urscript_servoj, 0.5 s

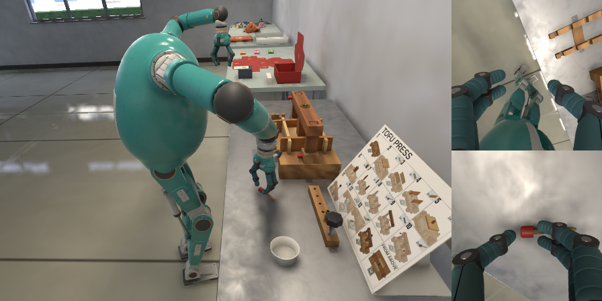R joints 50 90 -81 125 72 -51 115, 268 -354 769, -3 9 -100, 43 -90 -10, 28, tips 0 -23 145, 12 22 147, -12 22 147. L joints 55 96 -26 129 -71 99 8, 310 330 1068, 1 0 -100, 71 -70 0, 56, tips 0 37 146, 12 -36 147, -12 -36 146. Torso joints 483. Base. Camera -41 -1134 1418, 19 84 -51, 97 -25 -5
servoj([0.8647, 1.5747, -1.4163, 2.1771, 1.2650, -0.8932, 2.0069]) # right
rq_move(198) # right
set_thumb([0.000, -0.023, 0.145]) # right
set_index([0.012, 0.022, 0.147]) # right
set_middle([-0.012, 0.022, 0.147]) # right
servoj([0.9672, 1.6711, -0.4499, 2.2489, -1.2359, 1.7261, 0.1444]) # left
rq_move(142) # left
set_thumb([0.000, 0.037, 0.146]) # left
set_index([0.012, -0.036, 0.147]) # left
set_middle([-0.012, -0.036, 0.146]) # left
set_torso([0.483])
set_base([0.000, 0.000, 0.0000])

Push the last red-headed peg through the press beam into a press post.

servoj([0.8491, 1.5511, -1.4218, 2.1537, 1.2441, -0.8813, 2.0109]) # right
rq_move(199) # right
set_thumb([0.000, -0.024, 0.145]) # right
set_index([0.012, 0.021, 0.147]) # right
set_middle([-0.012, 0.023, 0.147]) # right
rq_move(141) # left
set_thumb([0.000, 0.038, 0.146]) # left
set_base([0.000, 0.000, -0.0003])
